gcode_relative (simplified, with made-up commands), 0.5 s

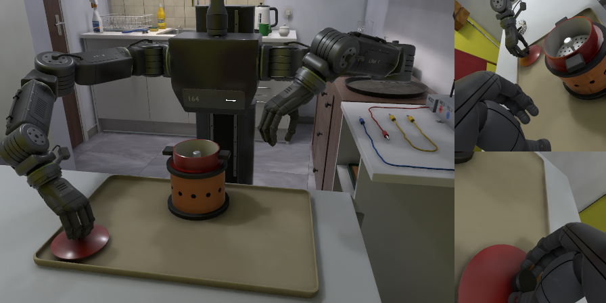R 622 -189 46, 1 3 -100, 34 94 3, 25, tips 13 17 105, 18 55 105, 3 54 105, -10 50 103, -23 53 92. L 478 208 220, 0 0 -100, -37 93 0, 27, tips 13 -19 104, 18 -60 105, 3 -59 105, -10 -60 102, -23 -61 92. Base. Camera 1182 211 503, -90 -14 -41, -16 99 0

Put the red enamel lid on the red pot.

T1 G91 G1 X-0.8 Y1.6 Z24.4 A0.0 B0.0 C0.0 S6.4
T1 M100 (thumb) 0.8 12.2 -3.5
T1 M100 (index) -0.3 -8.2 -2.0
T1 M100 (middle) 0.5 -3.2 -1.6
T2 G91 G1 X0.0 Y0.0 Z0.0 A0.0 B0.0 C0.0 S27.4
